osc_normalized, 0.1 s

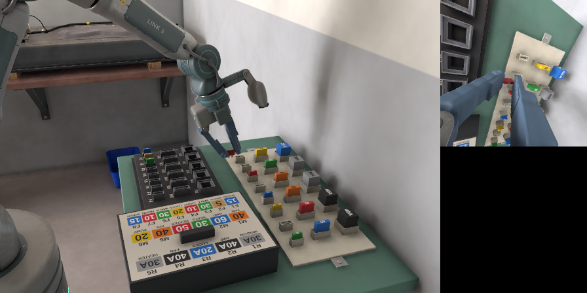R 580 222 876, 34 5 -94, 92 17 35, 19. Base. Camera 450 -644 1336, 10 88 -46, 99 -11 0

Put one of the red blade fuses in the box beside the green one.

[-0.150, -0.010, 0.007, 0.003, -0.008, -0.001, 1.00, 0.000, 0.000, 0.000]
